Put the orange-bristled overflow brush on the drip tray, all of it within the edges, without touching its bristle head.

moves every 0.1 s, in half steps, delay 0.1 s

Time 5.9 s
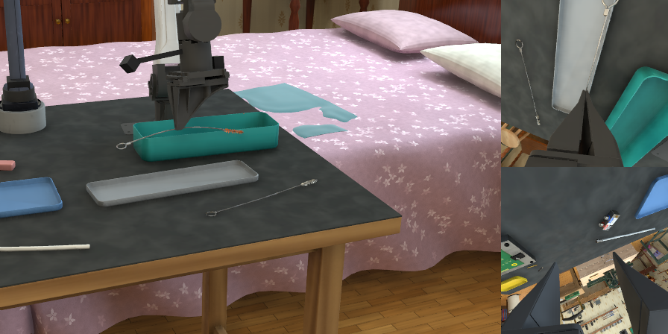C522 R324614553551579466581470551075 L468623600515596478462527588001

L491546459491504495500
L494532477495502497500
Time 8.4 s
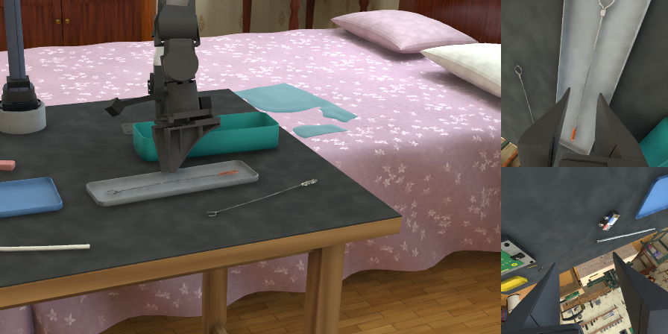C522 R324614553551579466581470551075 L464636591520593469464537586043

L490426520
L492436516
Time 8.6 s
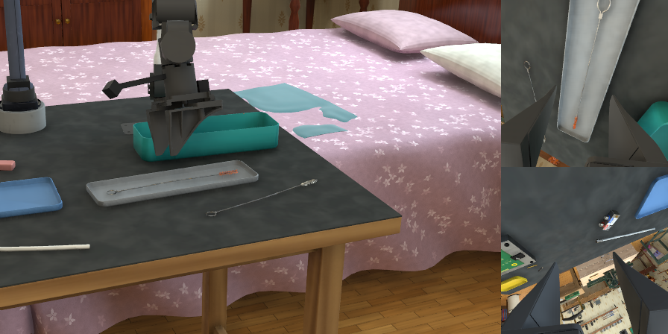C522 R324614553551579466581470551075 L463629593520593469464537586075

L494446515
L497466510
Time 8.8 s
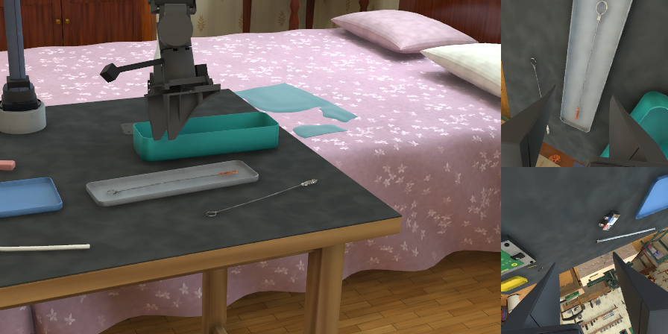C522 R324614553551579466581470551075 L462622594519593468465537586075

hold
hold
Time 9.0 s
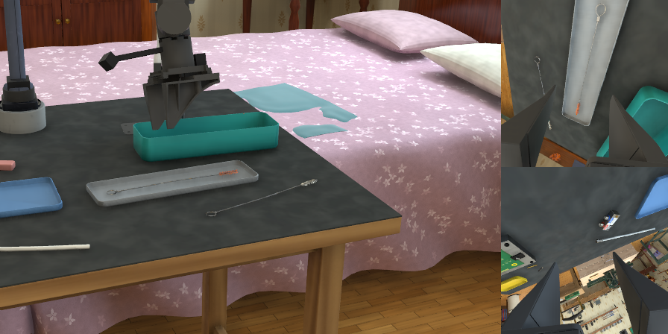C522 R324614553551579466581470551075 L461619595519593469464537586075

hold
L501498502
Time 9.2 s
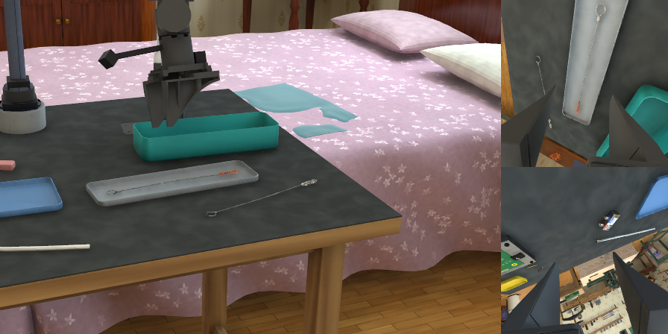C522 R324614553551579466581470551075 L461618595519593469464536586075

hold
hold
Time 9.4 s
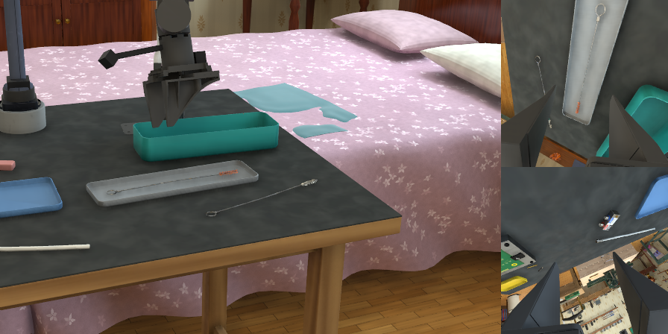C522 R324614553551579466581470551075 L461618595519593469464537586075

hold
hold
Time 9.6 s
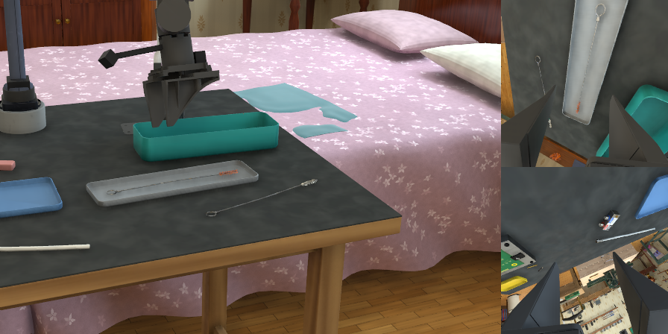C522 R324614553551579466581470551075 L461618595519593469465537586075

hold
hold
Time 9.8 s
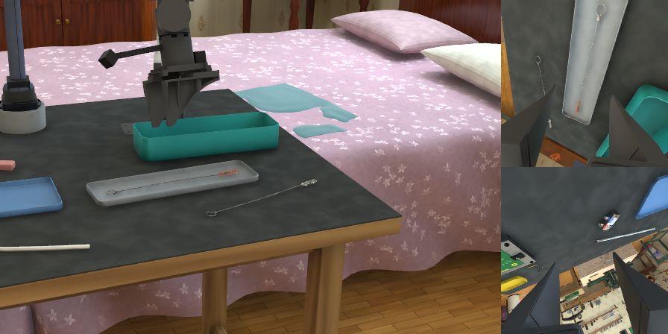C522 R324614553551579466581470551075 L461618595519593469465537586075

done
